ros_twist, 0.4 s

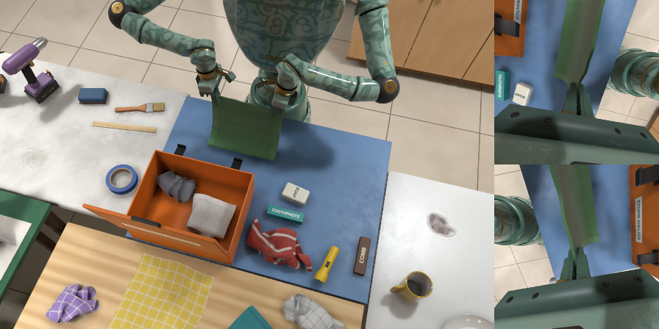R 338 -150 171, 10 17 -98, 99 0 10, 3. L 341 52 173, 10 -18 -98, -99 0 -11, 3. Base. Camera 1173 196 1368, -46 -14 -88, -25 97 -2

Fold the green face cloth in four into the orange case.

right_twist: {linear: {x: -0.059, y: 0.001, z: -0.052}, angular: {x: -0.01, y: 0.15, z: 0.00}}
right_gripper: {position: 0.000}
left_twist: {linear: {x: -0.056, y: 0.000, z: -0.053}, angular: {x: 0.00, y: 0.14, z: 0.00}}
left_gripper: {position: 0.000}
cmd_vel: {linear: {x: 0.000, y: 0.000}, angular: {z: 0.000}}
